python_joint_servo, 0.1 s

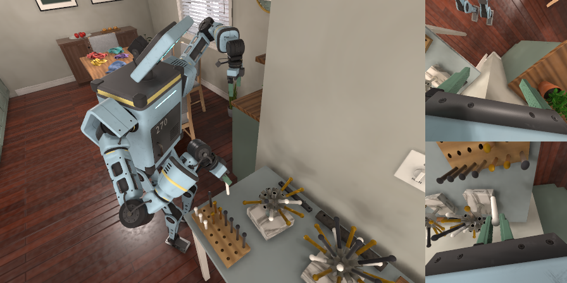R joints 56 38 -42 122 51 -96 -2, 460 -163 1033, 42 22 -88, -81 52 -25, 16. L joints -12 128 40 120 126 -83 48, 341 291 1216, 0 0 -100, 0 100 0, 110. Torso joints 507. Base. Camera 678 -714 1742, -34 69 -64, 92 39 -6
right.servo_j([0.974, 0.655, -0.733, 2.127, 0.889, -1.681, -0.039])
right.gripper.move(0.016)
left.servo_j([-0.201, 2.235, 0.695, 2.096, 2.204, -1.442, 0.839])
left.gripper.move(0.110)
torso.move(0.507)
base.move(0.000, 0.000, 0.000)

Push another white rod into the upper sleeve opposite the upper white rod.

right.servo_j([1.059, 0.544, -0.819, 2.027, 0.749, -1.661, -0.063])
right.gripper.move(0.000)
left.servo_j([-0.201, 2.234, 0.694, 2.096, 2.204, -1.442, 0.839])
